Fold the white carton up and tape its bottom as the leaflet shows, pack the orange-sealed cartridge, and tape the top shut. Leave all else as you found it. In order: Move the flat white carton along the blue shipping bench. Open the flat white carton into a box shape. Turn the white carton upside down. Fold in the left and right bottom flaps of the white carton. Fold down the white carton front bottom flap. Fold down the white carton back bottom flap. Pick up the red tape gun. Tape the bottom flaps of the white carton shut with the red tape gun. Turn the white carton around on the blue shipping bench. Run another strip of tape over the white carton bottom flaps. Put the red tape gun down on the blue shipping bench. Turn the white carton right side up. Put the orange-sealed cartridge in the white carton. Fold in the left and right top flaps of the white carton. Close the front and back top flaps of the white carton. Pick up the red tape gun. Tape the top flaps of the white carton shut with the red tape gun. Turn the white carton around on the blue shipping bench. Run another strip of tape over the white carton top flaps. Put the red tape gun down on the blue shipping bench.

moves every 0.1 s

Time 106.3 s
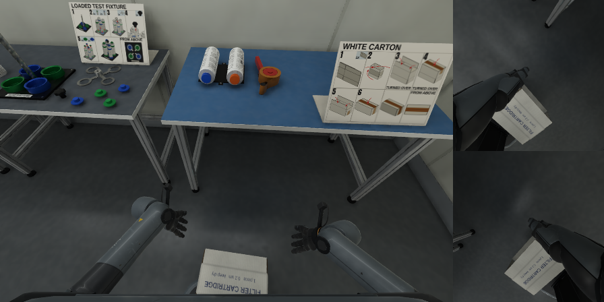C552 R551692299411543515544590500028t558603574i533643596m506653601r478642600e607601217 L473692310590543491542410488028t558397574i533358597m506347602r478356597e415618228 E500552

R497540474492500500500 L499540474492500502500
R495540473492500500500 L499541474493500502500
R495541473492500500500 L499541473492500501500
R494541473492500501500 L499540472492500501500
R493541473491500501500e486513510 L499541472492500502500
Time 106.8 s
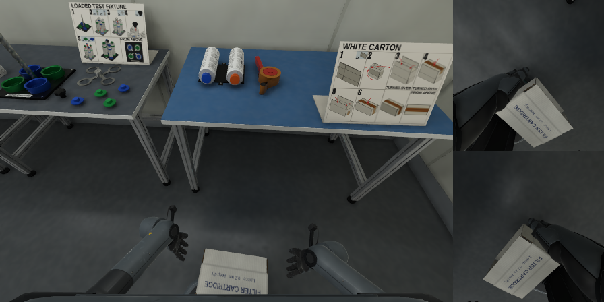C552 R548714284410543508542590487028t558603574i533643596m506653601r478642600e600608219 L472714295589543484544410502028t558397574i533358597m506347602r478356597e420620229 E500552

R493540473491500500500r500503497e485514512 L500541472491500502500
R494540473492500500500e481515513 L499540472491500502500
R494538474492501500500 L499537473493500502500
R496523485r500501498 L499523484496500501500
Rr500500499 L500508495
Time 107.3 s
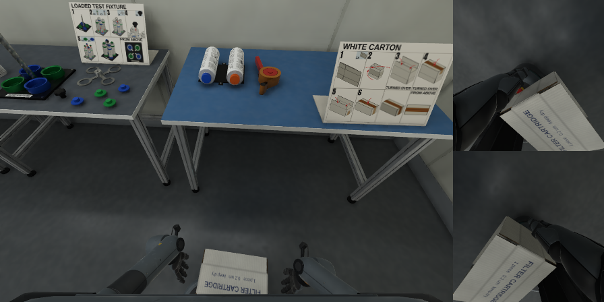C552 R545734271409542503540588474028t558603574i533643596m506653601r478645597e590616225 L472734281588542479545412514028t558397574i533358597m506347602r478356597e428623235 E500552

R500501499r500499500
hold
L500500500500500501500
hold
R501500501
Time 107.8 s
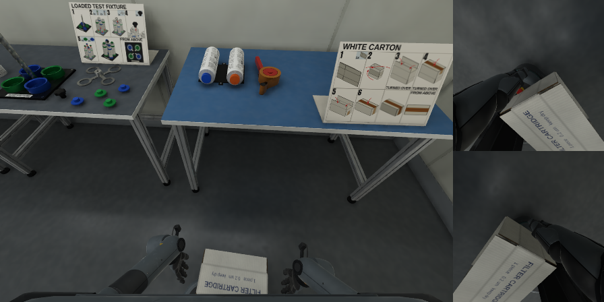C552 R545734271410543503541587474028t558603574i533643596m506653601r478644597e590616225 L472734281588543478546413514028t558397574i533358597m506347602r478356597e428623235 E500552

R501500502
hold
hold
hold
R491514497 L514514494
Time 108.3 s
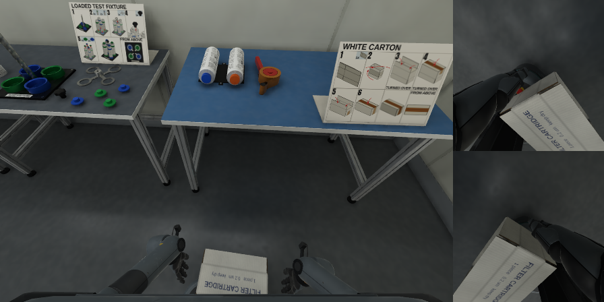C552 R545734272410543503541587474028t558603574i533643596m506653601r478644597e590616226 L472734281588543478546413514028t558397574i533358597m506347602r478356597e428623235 E500552

R482526495 L526526489
R480522498 L527521491
R484511500 L520510495
R485504500 L517504496
R486501501 L515501498
